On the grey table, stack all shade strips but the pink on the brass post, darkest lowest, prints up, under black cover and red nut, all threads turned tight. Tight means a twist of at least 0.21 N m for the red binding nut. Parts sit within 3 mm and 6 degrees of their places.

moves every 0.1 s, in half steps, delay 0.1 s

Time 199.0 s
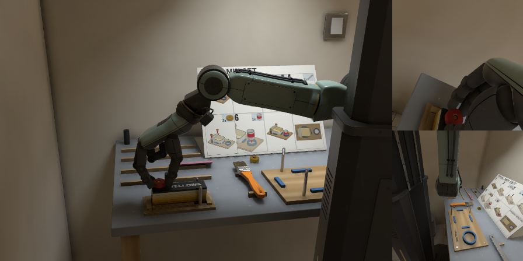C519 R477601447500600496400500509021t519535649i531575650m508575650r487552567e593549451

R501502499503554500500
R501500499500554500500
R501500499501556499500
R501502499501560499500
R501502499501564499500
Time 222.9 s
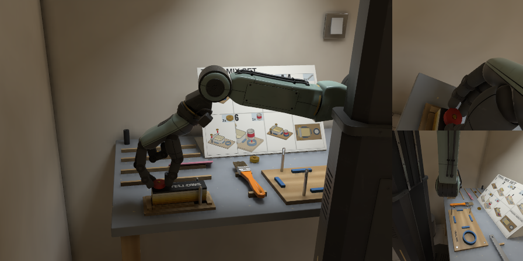C519 R477601447500600497401500515022t519535648i531577650m508575650r487551568e594549451

R499500499503554500500
R500500497503558500500
R500500497501560499500
R499500499501564499500
R499500499501568499500
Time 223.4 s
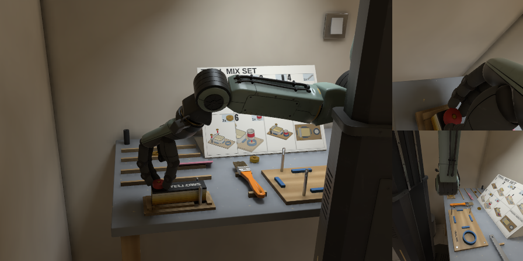C519 R477601447498600497427500568022t520535648i531577650m508575650r487552568e587548448

R500500497501568499500
R499500496501562499500
R499500499501552499500
R499498499500540497500
R499498499500526497500
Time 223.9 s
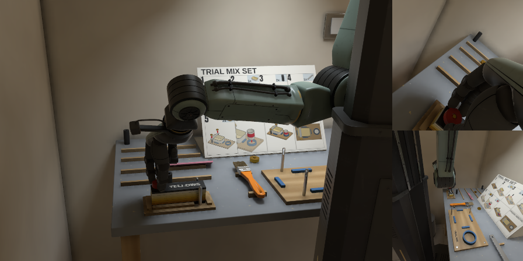C519 R477601447496600499471500596022t520535648i531577650m508575650r487552568e575546444

R499498499501512499500
hold
Rt501510498i499495499m500496499
hold
hold
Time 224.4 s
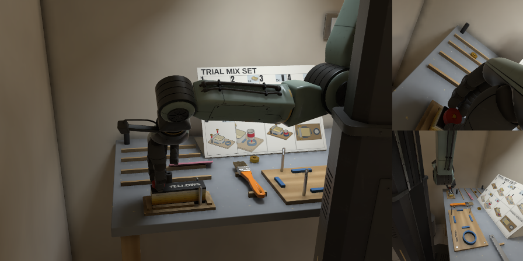C519 R477601447497600500483499599022t520535648i531577650m508575650r487552568e571544442

Rt501508498
R500500500499496499500t500504499i500498499m500498499
R500500500499488499500t500499500i500501500m500500499
R501500499500478500500m500501500
R501500499500462500500t500499500i500501500m500501500
R500500500500448500500t500499500i500501500m500501500
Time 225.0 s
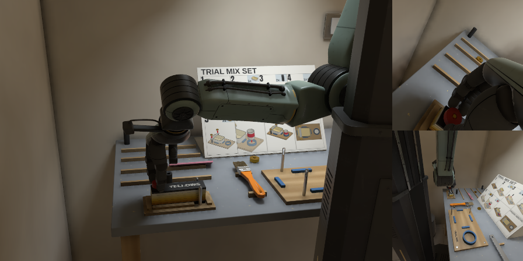C519 R477601446498600499470500595025t520534649i531578650m508577650r487552568e573545443

R501500501499436501500t500498500i500502500m500502500
R501500501499430501500t500495500i500505500m500507500r500499502
R501500501499432501500t500495500i500505500m500509500r500498506
R501500501499436501500r500499506
R501500501500440503500m500501500r500499507
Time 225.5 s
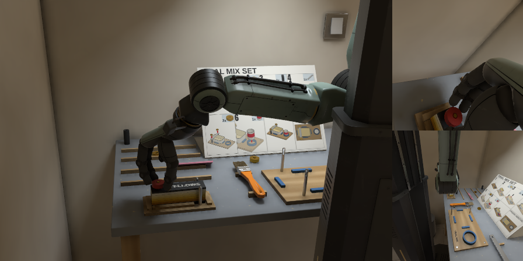C519 R477601447500600498417501556038t520529649i531584650m508586650r487550573e590549449

R500500500500444503500i499500500r500499506
R500500500499446501500r500499505
R500500503497448500500
R501502501499448499500
R500500500500448500500
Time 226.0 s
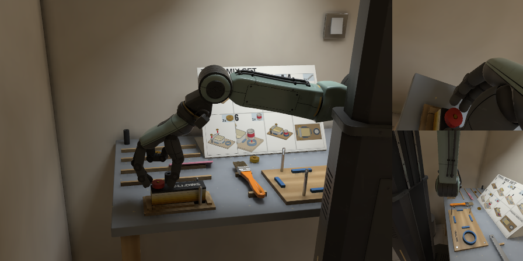C519 R477601447500600497401501512037t520528649i530584650m508585650r487549579e594549451

R499500501499448501500
R500500503500446500500
R500500500500444500500
R500500500499444499500
R499500501499440499500
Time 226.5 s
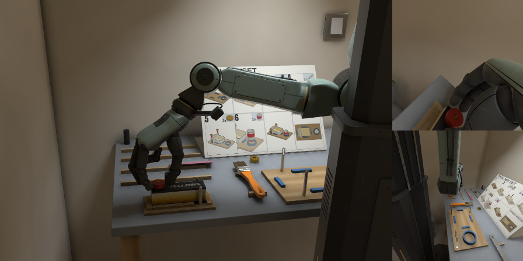C519 R477601447501600498410500456037t520528649i530584650m508585650r487549579e587548453

R499500501499434499500
R499500501499430499500
R499500501500424497500
R500500500500420497500
R500500500499418499500
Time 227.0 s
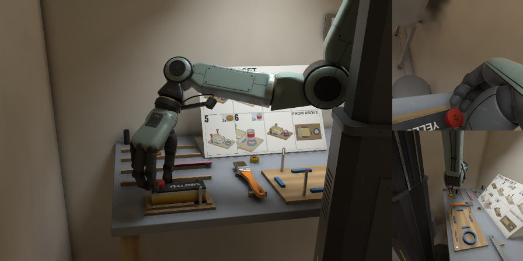C519 R477601447502600499459500409037t520528649i530584650m508585650r487549579e567543459

R500500500499418499500
R499498499501418499500
R499498499503424497500
R500498500501434496500
R500498500500450497500
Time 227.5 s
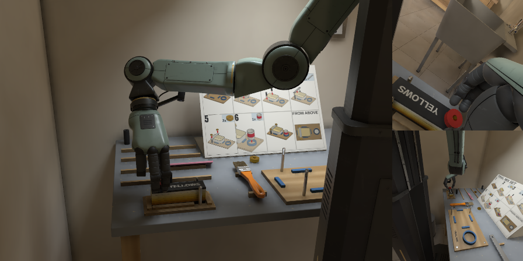C519 R477601447502600501531500405037t520528649i530584650m508585650r487549579e545533460

R501498499501464499500
R503500500501478499500
hold
hold
Ri500499500m500499500
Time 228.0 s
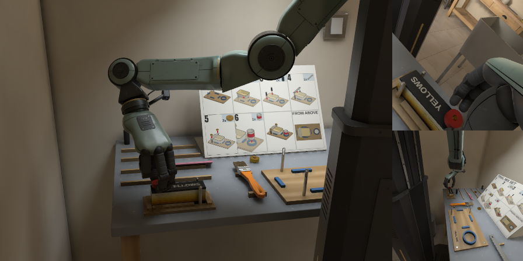C519 R477601447503600501547500412037t520528649i530584650m508584650r487549579e540529459

Rt500503500i500496500m500496500
R500500500500502500500t500505500i500495500m500495500
R500500500500506500500i500495500m500494500
R500500500500510500500t500504500i500495500m500494500
R500500500500516500500t500504500i500495500m500494500
R503500500500524500500t500499500i500494500m500494500
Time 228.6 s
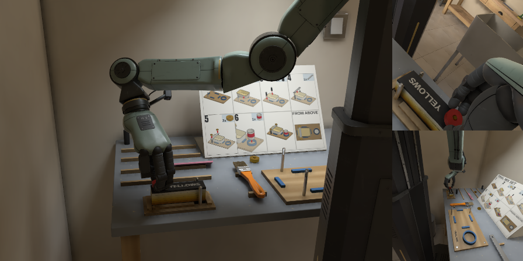C519 R477601447503600501542500409025t520533649i530577650m508577650r487549579e541530460

R501500501500536500500i500497500m500500499
R501500501500548500500t501505499i500499499m500498499
R501500501501558501500t502511498i500499499m500497498r500500497
R501500501500564503500t502513497i500497499m499495498
R503500500499566501500i499496499r500500496
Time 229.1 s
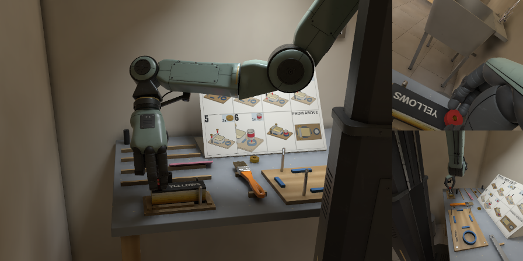C519 R477601447503600500494501400022t519534648i531575650m508576650r487549577e556539460

R501500499500568500500i499495499m499494498r500500497
R501500499500568500500t501510498m500494498r500500497
R501500501501568501500r500500497
R501502501501568501500r500501497
R501502499501568501500r500501497
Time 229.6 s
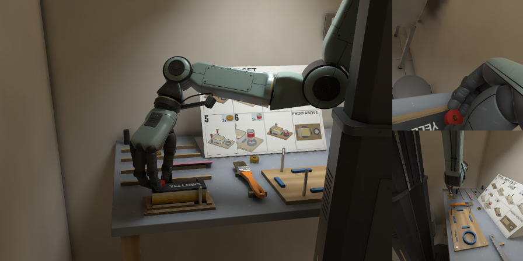C519 R477601447503600498434501425022t519534649i531574650m508575650r487549572e575546457

R501500499501566501500
R501500499501564501500r500501497
R503500500501560501500
R503500500501558501500
R501502499501556501500t503510498r500501499
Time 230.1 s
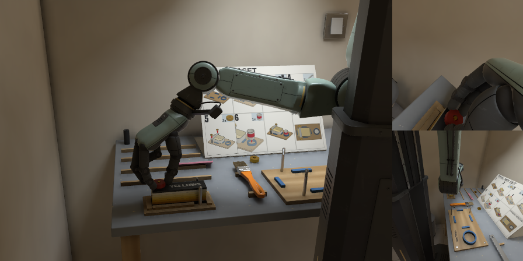C519 R477601447502600497403501475022t519534648i531574650m508576650r487551568e590549452

R501502499501554501500
R501500499503552500500
R501500499503552500500
R501502499503552500500
R501502499501552499500
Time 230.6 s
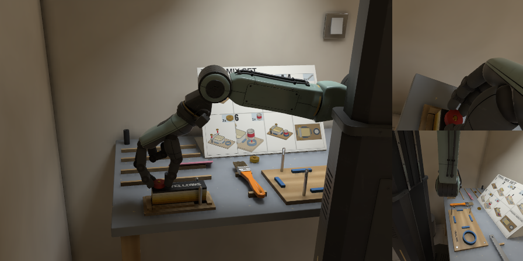C519 R477601447499600497403500525022t519534649i531574650m508576650r487552568e594549451

R501502499501554499500
R503502500501556499500
R503500500501556499500
R501500499501552499500
R501502499501542499500
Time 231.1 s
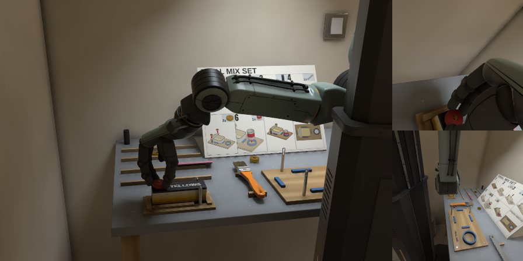C519 R477601447498600497425500566022t518535648i531574650m508577650r487552568e589548449

R501502499501532499500
R503500500501518499500t506510498m499491497
hold
hold
R506502500500508497500
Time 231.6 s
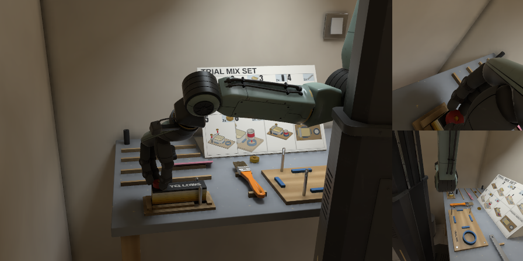C519 R477601447497600498439500579021t520535649i531573650m508577651r487552568e584548447

R504502499500516497500t504516495i498493497m500488495r500500501
R503502500501522499500t504525492i498488496m499483493
R503502500501526499500t504526491
R506502500500530497500i498488496m499482493r500500499
R506502500500530497500i497489496
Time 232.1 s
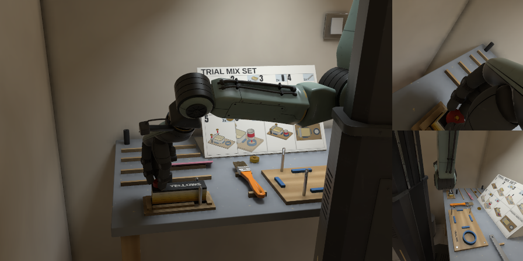C519 R477601447497600499457500590019t518537648i532572650m507577651r487552568e578547445

R504502499500530497500t506524492
R504502499500530497500
R506502500501528499500
R506502500501522499500t508525492m500481492
R506502500499516499500
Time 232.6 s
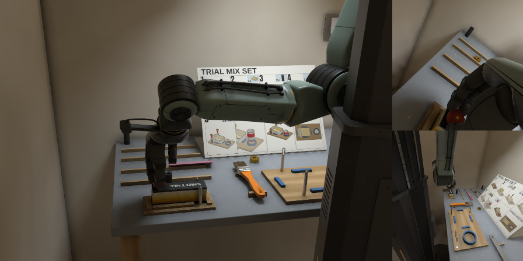C519 R477601447496600500481499598019t518537648i531572650m508577651r487551568e571545442

R506502500499512499500
hold
R504502499500504497500
hold
hold
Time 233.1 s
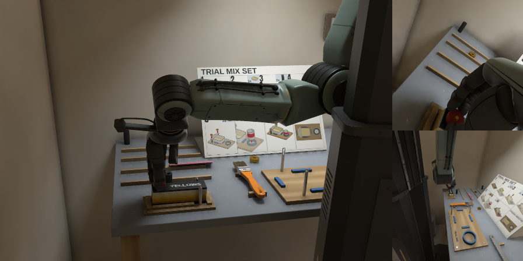C519 R476601447497600500487499599019t517536648i531572650m509578651r487551568e570544442

R506502497499500499500t507519494i498491497m499486494
R506502497499498499500t502507498i499497499m500495498
R506502500500492497500t500499500i500501500m500501500
R506502500501488499500
R506502500500480500500i500501500
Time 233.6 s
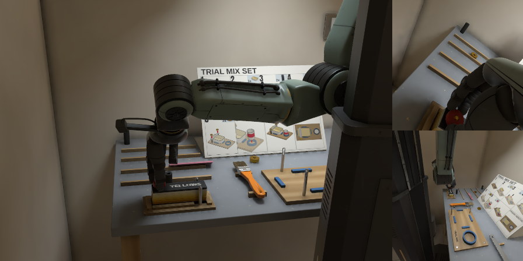C519 R477601447497600500481499598024t517534648i532575650m509579651r487551568e571544442

R503500500499468499500t500499500m500501500
R503500500499458499500t500497500i499502500m500503500
R503500500500450500500t500493500i499507499m500506499r500499503
R501500501500454500500t501493500i499509499r500497507
R500500500500462500500t502497500i499508499r500497508
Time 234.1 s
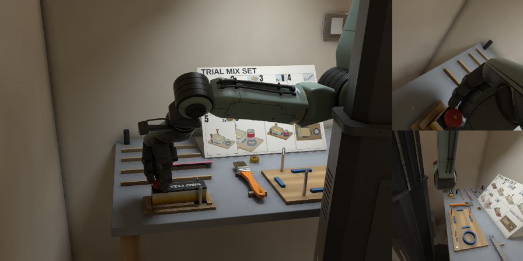C519 R477601447498600498447500585036t518528648i531582649m509584650r487550571e581547446

R500500500501472501500i500503500m499500500r500499507
R500500500501482501500i500500501r500500505
R500500500500492500500
Ri500499500r500500502
Ri500499500
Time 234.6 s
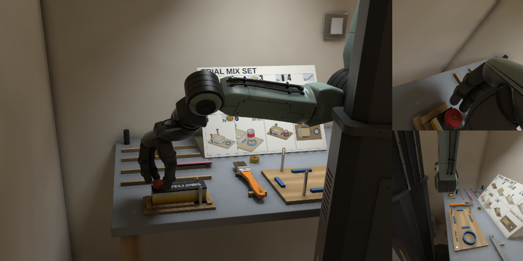C519 R477601447498600499435500576037t519528648i531584650m508584650r487549579e585548448

hold
Rt500501500i500499500m500498500
Rt500504500i500495500m500495500
Ri500495500m500495500
Rt500504500i500495500m500494500
Rt500503500i500495500m500494500
Rt500503500i500495500m500494500
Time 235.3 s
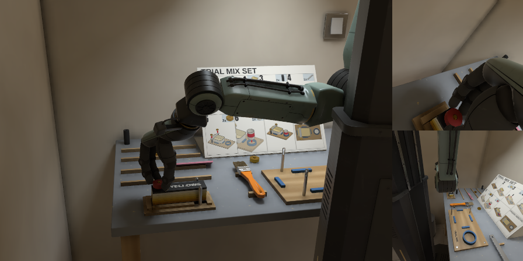C519 R477601447498600499435500576027t519532648i531579650m508578650r487549580e585548448

Rt500503500i500495500m500500499
Rt500501500i500499500m500498499
Rt501510497i499495498m500493497r500500498
Rt502519495i499491497m500489496r500500496
Rt502519494i499490497m500489496
Rt501519495r500500496
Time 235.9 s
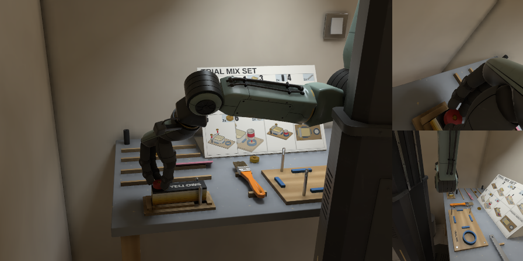C519 R477601447498600499435500576021t520535648i531575650m508575650r487549577e585548448

Ri498490497m499489496r500500497
R500500500500506500500r500500497
R500500500500516500500r500501497
R500500500500524500500
R500502500500530500500t503519494r500501497
